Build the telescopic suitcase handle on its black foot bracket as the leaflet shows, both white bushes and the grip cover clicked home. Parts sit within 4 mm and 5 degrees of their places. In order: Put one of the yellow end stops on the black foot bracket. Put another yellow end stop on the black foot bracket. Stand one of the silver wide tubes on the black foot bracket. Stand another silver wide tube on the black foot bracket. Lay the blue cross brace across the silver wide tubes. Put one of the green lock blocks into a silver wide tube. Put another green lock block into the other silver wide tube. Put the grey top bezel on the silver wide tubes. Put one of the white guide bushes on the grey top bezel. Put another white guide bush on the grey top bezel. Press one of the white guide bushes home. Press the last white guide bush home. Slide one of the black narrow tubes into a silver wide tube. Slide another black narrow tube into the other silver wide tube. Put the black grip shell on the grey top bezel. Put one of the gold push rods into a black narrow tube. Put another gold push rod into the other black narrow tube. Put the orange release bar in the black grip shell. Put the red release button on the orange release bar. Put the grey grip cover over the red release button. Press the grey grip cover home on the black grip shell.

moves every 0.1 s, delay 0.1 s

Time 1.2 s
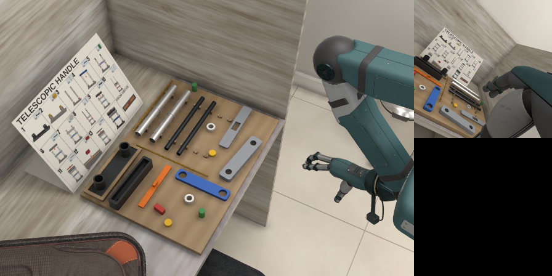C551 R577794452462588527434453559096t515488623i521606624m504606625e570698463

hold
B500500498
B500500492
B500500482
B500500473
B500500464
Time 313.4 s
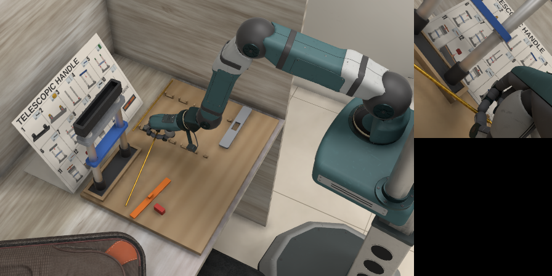C551 R461844529466592520410462522000t518537606i520552608m506544566e532723507

R495475499516493508500
R496473498517493506500
R495471497517493505500
R495469495518493504500
R494469494519492503500
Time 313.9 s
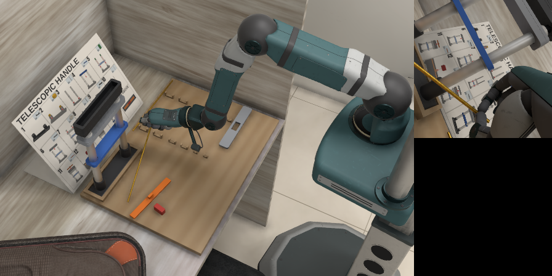C551 R458830529452578539414449497000t518537606i520551608m506544566e533718505

R494469492519493502500
R494469491518493501500
R494470488518493500500
R494470486519492499500
R494470484519492499500
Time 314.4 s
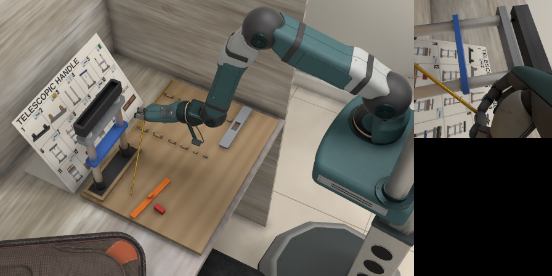C551 R456815526445563555417452472000t518537606i520551608m506544566e535710501

R494470482518492499500
R494471479518492499500
R494473477518492499500
R495474474518492499500
R496474472518492499500
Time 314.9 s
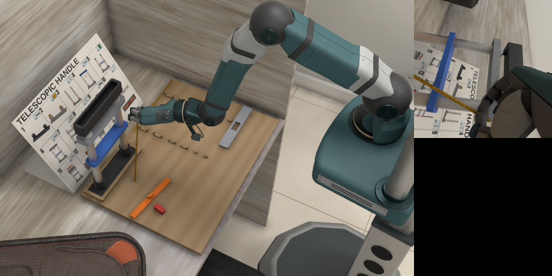C551 R452798515437542565423469445000t518537606i520552608m506544566e538700494

R497476471518492500500
R498478470518492500500
R499480470518492500500
R499479470518492500500
R497475473518492499500
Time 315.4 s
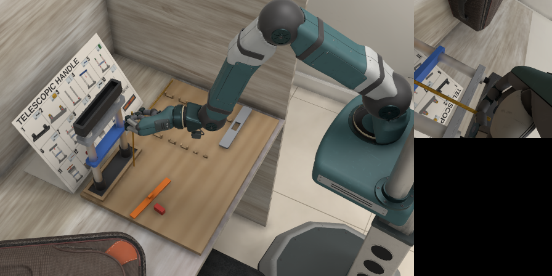C551 R450786500427522565432491427000t518537606i520552608m506544566e542692486

R493470476517493497500
R487462480515494495500
R483455483513495494500
R480450485511495493500
R478448485509495492500
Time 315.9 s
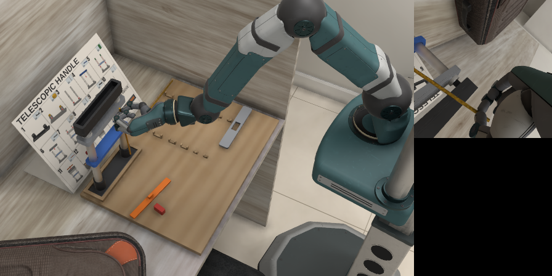C551 R444767490421510561441517421000t518537606i520552608m506544566e551682480

R477446484507496492500
R476446484505496492500
R476446484505496492500
R476448484505496492500
R476448486507496494500
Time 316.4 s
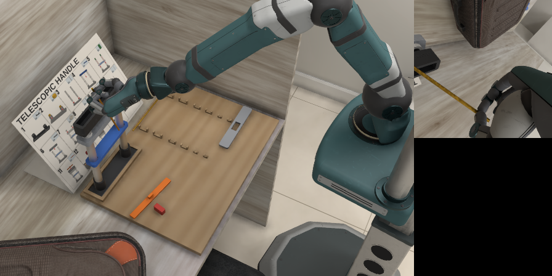C551 R432740482418514556451534420000t518537606i520552608m506544566e562673478

R475449488508495496500
R475453489509495498500
R477459491509495499500
R481471494508496500500
R485482496507497501500
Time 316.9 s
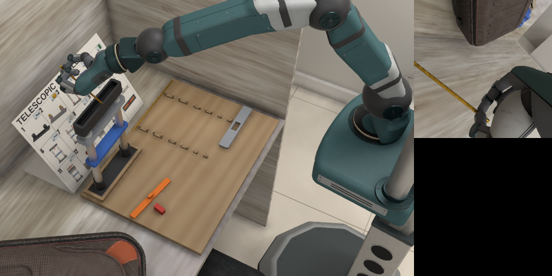C551 R419716477415511551459548422000t518537606i520552608m506544566e561674476

R491494498505498501500
R495500499
R498502499501499501500
R500502500
hold
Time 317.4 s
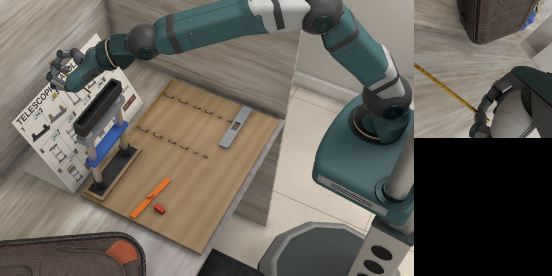C551 R416714475413507549461552424000t518537606i520552608m506544566e558676476

hold
hold
hold
R500500500
R500501499t499503499m500500499
